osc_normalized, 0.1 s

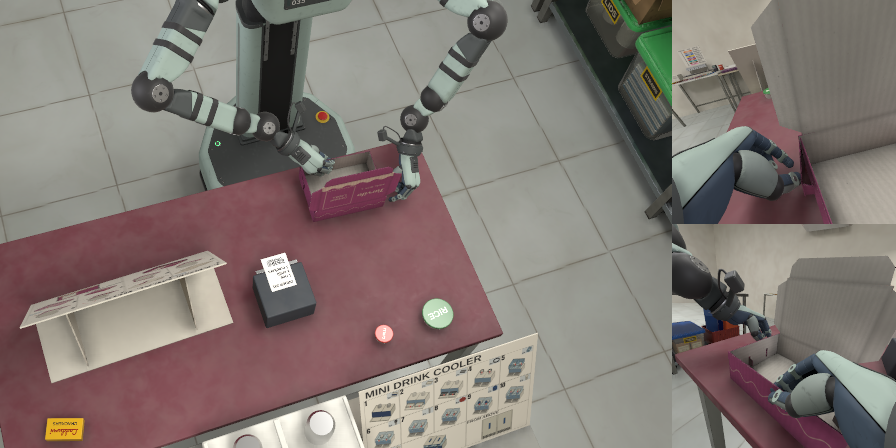R 403 -29 48, -7 67 -74, 97 21 9, 0, tips 13 35 104, 17 44 105, 4 42 105, -10 38 101. L 526 93 25, 12 -56 -82, -98 -20 0, 2, tips 13 -29 104, 14 -50 105, 5 -37 63, -8 -34 55. Base. Camera 1336 -567 1876, -37 24 -90, 35 93 11

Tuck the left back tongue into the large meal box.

[0.000, 0.000, 0.000, 0.000, 0.000, 0.000, 0.99, 0.000, 0.000, 0.000, 0.000, 0.000, 0.000, 0.000, 0.000, 0.000, 0.000, 0.000, 0.000, -0.010, -0.020, 0.000, -0.018, -0.002, -0.018, 0.92, 0.000, 0.000, 0.000, 0.000, 0.000, 0.000, 0.000, 0.000, 0.000, 0.000, 0.000, 0.000, 0.000, 0.000, 0.000]
